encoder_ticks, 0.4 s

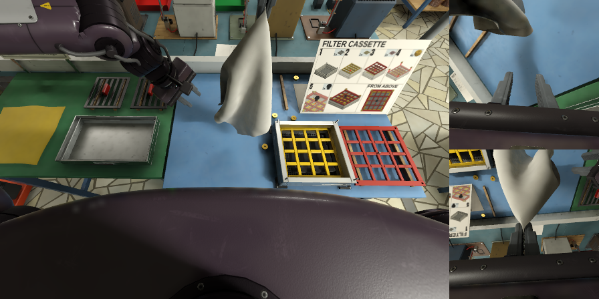R joints 155 18 -121 100 -68 39 -13, 495 -71 489, 35 0 -94, 0 100 0, 2. L joints 122 47 -122 119 -49 6 28, 489 106 252, 28 -33 -90, -65 63 -43, 34. Torso joints 839. Base. Camera 116 2 668, 42 0 -91, 1 -100 0
3815,2257,673,3180,1269,2494,1901,2,3436,2579,655,3400,1495,2111,2365,34,839,0,0,2048

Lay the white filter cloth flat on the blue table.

3814,2257,673,3180,1269,2496,1902,0,3436,2591,658,3396,1496,2127,2366,90,839,0,0,2048
